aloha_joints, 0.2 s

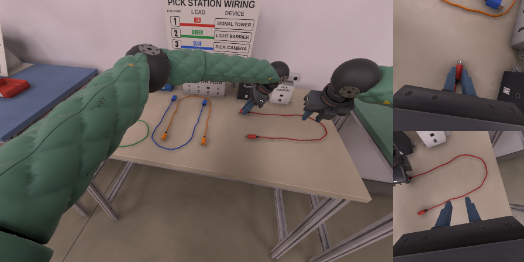R joints 105 85 -103 137 -113 83 -107, 587 -443 993, 41 -15 -90, -33 -94 0, 32. L joints 93 -14 -107 61 -91 98 -30, 797 -292 876, 10 42 -90, 98 -22 0, 14. Torso joints 619. Camera 144 -15 1383, 72 -6 -69, -9 -100 -1
[1.624, -0.239, -1.870, 1.059, -1.597, 1.706, -0.515, 0.13, 1.825, 1.475, -1.791, 2.390, -1.970, 1.441, -1.862, 0.29, 0.619]

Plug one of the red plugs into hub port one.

[1.624, -0.239, -1.870, 1.058, -1.596, 1.706, -0.515, 0.00, 1.825, 1.476, -1.791, 2.390, -1.970, 1.441, -1.863, 0.29, 0.619]
